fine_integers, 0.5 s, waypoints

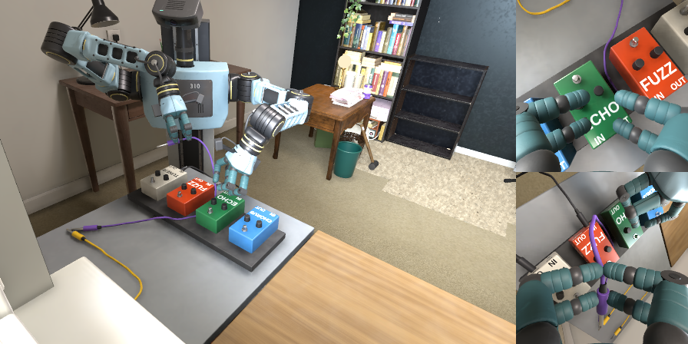R 488 14 919, 44 26 -86, 86 16 49, 0, tips 19 -6 108, 19 8 108, -19 12 108, -19 -11 108. L 601 111 840, 12 -53 -84, -97 -22 0, 23, tips 19 20 109, 19 -20 109, -19 -20 109, -19 20 109. Base. Camera 1324 84 1324, -85 15 -50, 13 99 6
48809,1434,91896,17749,22366,7288,0,1859,-623,10789,1857,824,10835,-1857,1184,10799,-1857,-1064,10772,60100,11054,84031,21253,-16937,6281,2324,1857,1984,10929,1857,-1960,10907,-1857,-1957,10949,-1857,2017,10936,0,0,0

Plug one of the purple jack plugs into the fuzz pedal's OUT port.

42266,11505,83167,11605,27565,4234,0,1856,638,9687,1857,-1084,8935,-1857,-767,8973,-1857,732,9059,60124,11091,84013,21253,-16932,6286,2318,1857,1997,10937,1857,-1954,10915,-1857,-1932,10936,-1857,2050,11001,-4,4,0
